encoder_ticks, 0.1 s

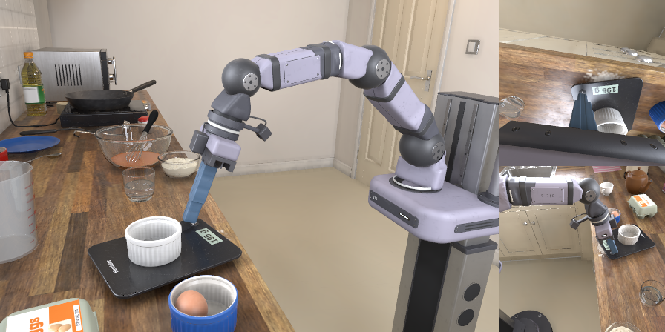R joints -11 41 58 -4 60 12, 675 97 950, 36 0 -93, 0 100 0, 0. Torso joints 704. Camera 792 771 1278, -31 -90 -32, -95 32 2
1928,2517,2710,2000,2731,2184,0,704

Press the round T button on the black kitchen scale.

1927,2519,2716,1999,2723,2186,0,704
